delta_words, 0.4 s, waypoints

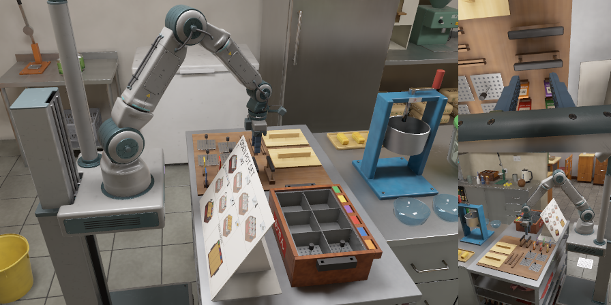R 109 712 1205, 0 100 0, 13 0 -99, 42. Base. Camera 859, 1 52 85, 100 -1 0

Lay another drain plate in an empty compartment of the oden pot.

R left 87 down 23 away 108 tipaway 0 B500500500
